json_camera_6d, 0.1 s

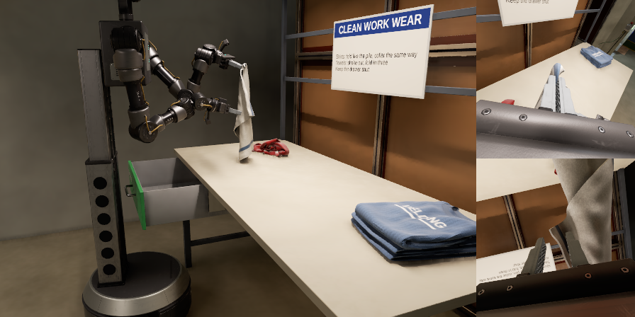R -6 -232 1909, 85 19 49, -45 -21 87, 34. L 10 -473 1959, 80 46 -38, -52 21 -83, 3. Base. Camera 1340, -1 -97 -24
{"right": {"position": [-0.006, -0.232, 1.909], "rotation": [-0.266, 0.959, 0.096, -0.451, -0.212, 0.867], "gripper": 0.034}, "left": {"position": [0.010, -0.473, 1.959], "rotation": [0.296, -0.864, -0.408, -0.515, 0.215, -0.830], "gripper": 0.003}, "base": [0.000, 0.000, 0.000]}

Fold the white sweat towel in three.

{"right": {"position": [-0.006, -0.232, 1.909], "rotation": [-0.263, 0.960, 0.096, -0.450, -0.210, 0.868], "gripper": 0.034}, "left": {"position": [0.010, -0.473, 1.959], "rotation": [0.294, -0.863, -0.410, -0.517, 0.217, -0.828], "gripper": 0.000}, "base": [0.000, 0.000, 0.000]}
